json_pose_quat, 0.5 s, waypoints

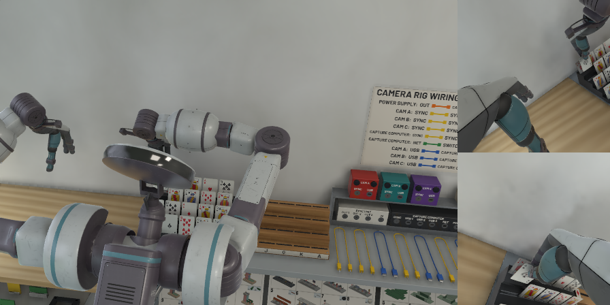R 680 145 207, -5 -7 -100, 99 -15 -4, 0, tips 21 51 154, 25 68 155, 9 54 86. L 490 451 305, 0 0 -100, -100 0 0, 119, tips 21 14 152, 30 -130 154, 6 -130 154. Camera -953 -417 1117, 88 16 -44, 20 -98 4
{"right": {"position": [0.680, 0.145, 0.207], "rotation": [0.009, 0.758, 0.650, -0.041], "gripper": 0.000, "thumb": [0.021, 0.051, 0.154], "index": [0.025, 0.068, 0.155], "middle": [0.009, 0.054, 0.086]}, "left": {"position": [0.490, 0.451, 0.305], "rotation": [0.000, 0.707, -0.707, 0.000], "gripper": 0.119, "thumb": [0.021, 0.014, 0.152], "index": [0.030, -0.130, 0.154], "middle": [0.006, -0.130, 0.154]}}

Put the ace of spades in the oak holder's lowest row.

{"right": {"position": [0.696, 0.070, 0.267], "rotation": [0.012, 0.759, 0.650, -0.038], "thumb": [0.022, 0.056, 0.153], "index": [0.026, 0.063, 0.154]}, "left": {"position": [0.490, 0.450, 0.305]}}
